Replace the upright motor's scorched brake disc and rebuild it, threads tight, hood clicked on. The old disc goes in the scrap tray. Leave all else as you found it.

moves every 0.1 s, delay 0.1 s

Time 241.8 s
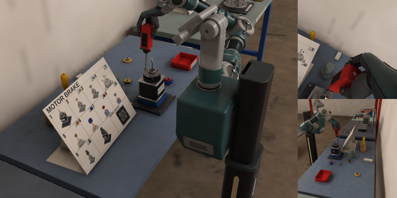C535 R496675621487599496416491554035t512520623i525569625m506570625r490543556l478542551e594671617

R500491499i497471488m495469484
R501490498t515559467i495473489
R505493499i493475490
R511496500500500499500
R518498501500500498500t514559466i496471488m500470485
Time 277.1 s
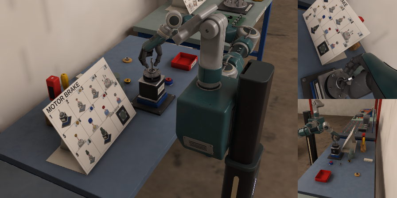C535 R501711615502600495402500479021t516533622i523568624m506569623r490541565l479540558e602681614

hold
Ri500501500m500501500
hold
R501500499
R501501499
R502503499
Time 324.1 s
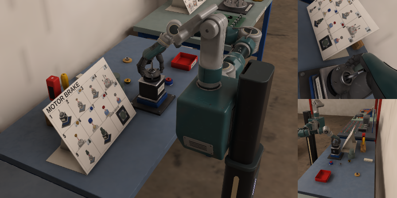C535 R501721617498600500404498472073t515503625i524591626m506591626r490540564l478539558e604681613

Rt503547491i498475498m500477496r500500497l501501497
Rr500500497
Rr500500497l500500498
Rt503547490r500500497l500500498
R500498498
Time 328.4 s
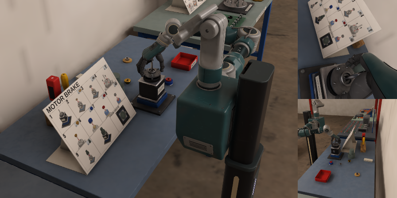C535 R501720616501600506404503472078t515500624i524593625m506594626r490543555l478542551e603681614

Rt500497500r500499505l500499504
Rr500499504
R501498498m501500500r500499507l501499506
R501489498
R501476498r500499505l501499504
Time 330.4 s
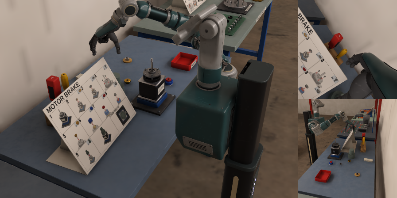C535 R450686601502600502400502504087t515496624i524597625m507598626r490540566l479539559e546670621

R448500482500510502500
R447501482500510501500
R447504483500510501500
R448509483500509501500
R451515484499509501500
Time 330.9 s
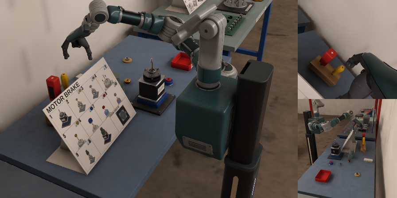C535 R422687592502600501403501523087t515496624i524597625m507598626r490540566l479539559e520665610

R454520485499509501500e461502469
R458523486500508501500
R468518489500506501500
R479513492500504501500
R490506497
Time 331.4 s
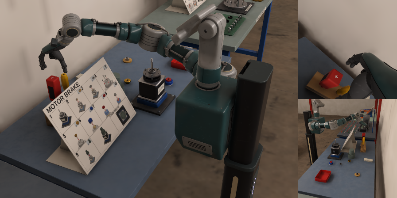C535 R399697585501600500407501536087t515496624i524597625m507598626r490540566l479539559e501667595

hold
hold
R501500499
hold
hold
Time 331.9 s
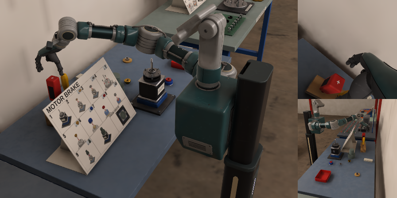C535 R396699585500600500407500538087t515496624i524597625m507598626r490540566l479539559e499667592

hold
R501501499
hold
R500500498
R500499498
hold
R502504498500502500500t500507500i500494500m500495500
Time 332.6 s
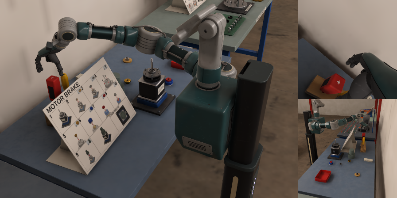C535 R396699584500600500407500538087t515496624i524597625m507598626r490540566l479539559e499668592

R503512498500505500500t500512500i500488500m500489500
R503520497500505500500t500513500i500488500m500489500
R502523497500503500500t500502500i500499500m500499500
R502524498t500510500i499496500m500496499r500500499l500500499
R501525499t500501500i500499500m500499500r500500501l500500501
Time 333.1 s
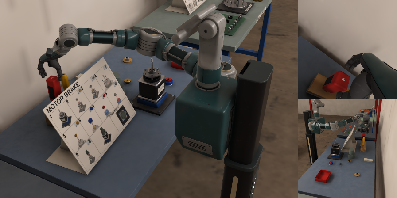C535 R396706584500600500410500543064t515508624i524586625m507587626r490540566l479539559e499671594

R501524499t500509500i500494500m500494499r500500499l500500499e500510502
R500521499t500499500i500499500m500498500r500500501l500500501
R500514499t500505500i500497500m500497500r500500499
R501507498t500497500i500501500m500500501r500500501
hold
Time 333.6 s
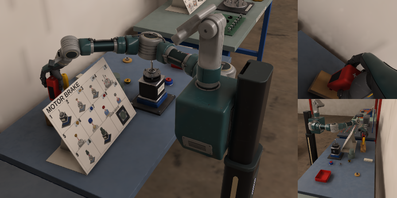C535 R397718584500600500410500543055t515513624i524583625m507584625r490540566l478539560e500676595

Ri500501500
hold
R500499499
Rt500503500i500497500m500497500
Rt500505500i500495500m500494500
Ri500495500
Rt500504500i500495500m500494499
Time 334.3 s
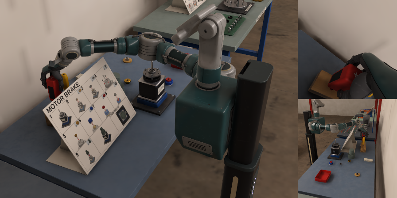C535 R397718584500600500410500543053t515513624i524581625m507581626r490540566l478539560e500676595

Rt500504500i500495500m500494499
Rt500504500i500495500m500494500
Rt500504500i500495500m500495500
Rt500499500i500495500m500498500
Ri500495500m500501500
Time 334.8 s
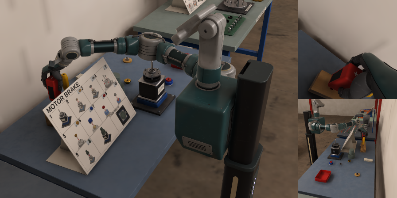C535 R397718584500600500410500543040t515518625i524573625m507573626r490540566l478539560e500676595

Rt500509499m500496499r500500499
Rt502528493i499490497m499488496r500500497l501500498
Rt504542485i498482494m499480492
Rt505544482i497478492m499479491r500500497l501500497
Rt505544482i497476492m499477491r500500497l501500497
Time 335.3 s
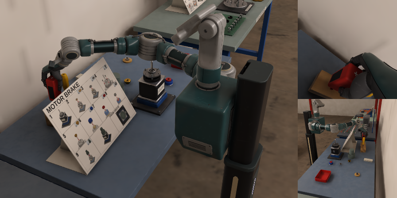C535 R397718584500600500410500543036t515520624i524571625m506572625r490540564l479539558e500676595

Rr500500497
Rr500500497l500500498
Rr500500497l500500498
R501497499
R501488498r500501497l500501498
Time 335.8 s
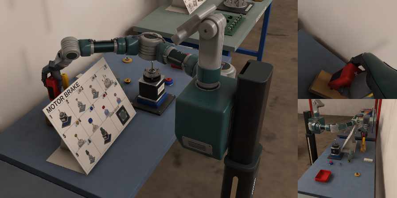C535 R397718584500600500410501543035t515521624i523571625m506571625r490540560l479539555e500676595

R501477498
R501468498
R501464498r499501499l500501499
R501462498
R502462498
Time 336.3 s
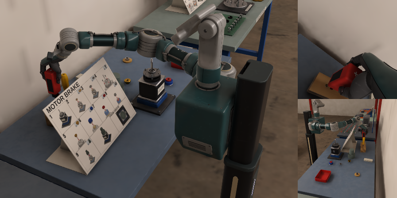C535 R397707584500600500410500543035t515521624i523571625m506571625r490541557l479540552e500671594

R506460500r500501499l500501499e501479495
R513457502e506477500
R523455506e514480508
R530454508e518480512
R533453509
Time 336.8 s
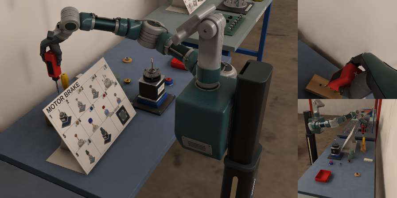C535 R402686585500600500410500543035t515521624i523571625m506571625r490542556l478542551e502661594

R533453509
R532454508
R533454508500500500500
R533453508
R535455510e519480504
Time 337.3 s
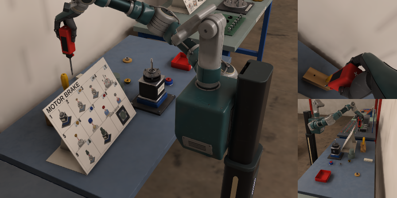C535 R418662591500600500410500543035t515521624i523571625m506571625r490542556l478542551e513651600

R539462511e526485509
R545471513e530490514
R550483515
R553494516
R554502517500500500500
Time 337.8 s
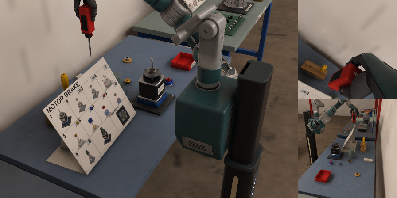C535 R440645598500600500410500544035t515520624i523571625m506571625r490542556l478542551e528644606

R554504517
R553506516
R552507515e545516516
R553508515e547516513
R554507516
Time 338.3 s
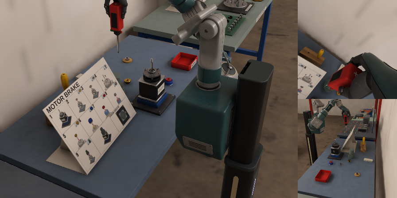C535 R471648608499600500410499544035t515520624i523571625m506571625r490542556l478542551e556654619

R553507516
R552508516
R549514515t504544482r500501500
R545523514
R535534510
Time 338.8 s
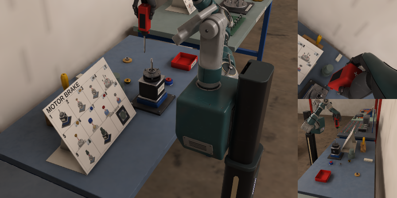C535 R496653617499600500410499544035t515520624i523571625m506571625r490543556l478542551e575663621

R523539506
R513534503
R507524501
R503512499
hold
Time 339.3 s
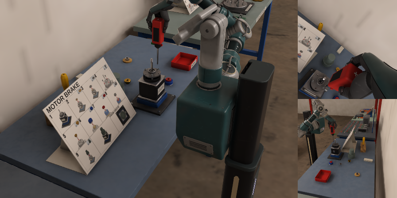C535 R508671621500600500410500544035t515520624i523571625m506571625r490543556l478542551e593674618

hold
hold
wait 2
R501497499
hold
hold
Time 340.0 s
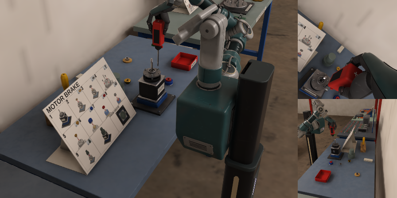C535 R508672621500600499410500544035t515520624i523571625m506571625r490543556l478542551e594675617

hold
R500501498
R500506499
R500509500
R500509500
R500508499
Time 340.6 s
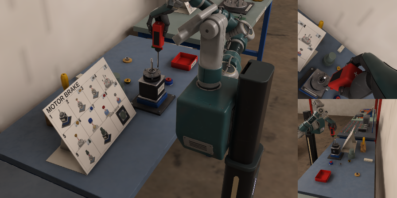C535 R508675621500600500410500544035t515520624i523571625m506571625r490543556l478542551e596676617

R500507498
R501507498
R500508499
hold
R499507500t501544482m499479492
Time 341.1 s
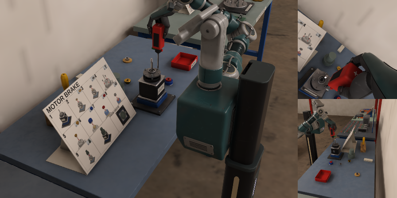C535 R508676621499600500410499544035t518520625i523571625m506570625r490543556l478542551e597677616

hold
Rt495544481m500482492
R499506498t491545481m501484493
Rt486545481m501486494
hold
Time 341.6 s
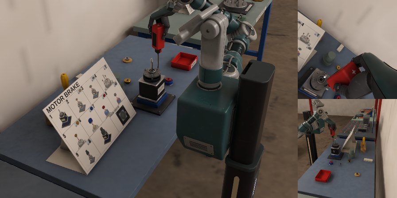C535 R509677622499600500411499546032t531521624i520571625m505564623r490543556l478542551e597677616

Rt479544481i501475492m501488495
hold
hold
hold
R498506497
hold
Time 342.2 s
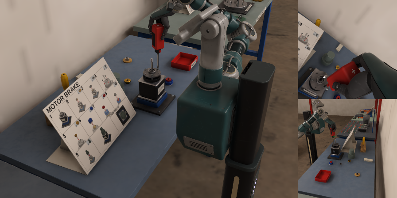C535 R509677622499600500412499547031t534522623i519571625m505563623r490543556l478542551e597677616

hold
R498503497
R498501497
R498500497
hold
R499500496
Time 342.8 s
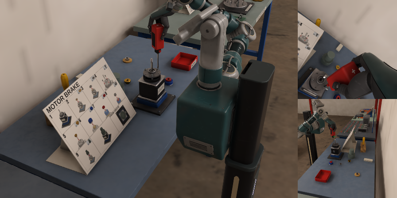C535 R508676622499600500412499547031t534522623i519571625m505564623r490543556l478542551e597677616

R499499496
R499496496
R500493496
R500490496
R500488496
R500488496t489542483i502476493m500485493
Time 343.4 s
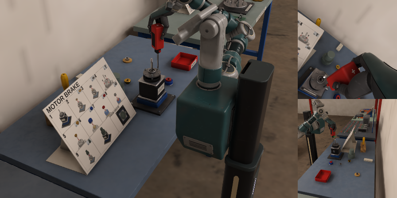C535 R508676622500600500412500547031t533522623i519572625m505564624r490543556l478542551e596676617

Rt510544481i498477493m499476489
Rt519544481i497479493m498473488
Rt513544481i497477493m499476489
R501499499500499500500i499477492m500480491
Ri499476492m501483492
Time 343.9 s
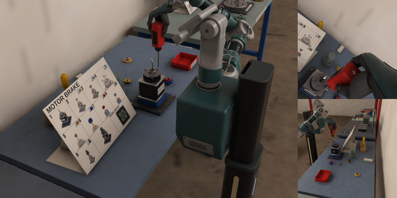C535 R508674621500600500410500544033t528520624i521571626m505566624r490543556l478542551e595676617

R500494498
R500488498
R500481498
R499478497t495543482
R495472496
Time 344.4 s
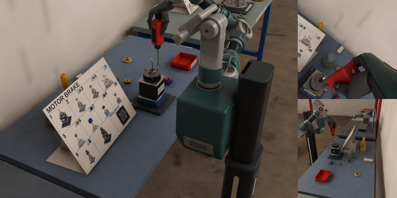C535 R508669621500600500410500543032t533521623i521571626m506565624r490543556l478542551e593674618

R488463494500499500500
R476462490500498500500
R464469486500497500500e459477504
R455479483500496500500e460478501
R451485482500495500500
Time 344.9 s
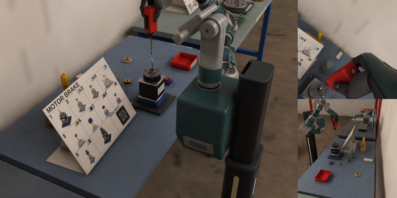C535 R498653618500600499409500541032t533521623i521571626m506565624r490543556l478542551e575665621

R450489482500495501500
R449491482500495501500
R450491482500495501500
R450491481500495500500
R450491481500495500500
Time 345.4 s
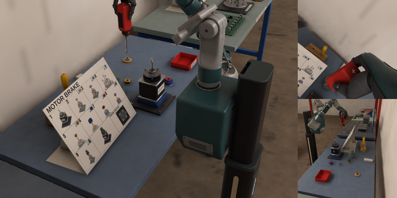C535 R471648609500600499405500532032t533521623i521571626m506565624r490543556l478542551e552656619

R449491482499495501500e461486484
R449493482499496501500
R450495482500496501500t494543483m499484493
R450501482500495501500
R452509483500495501500
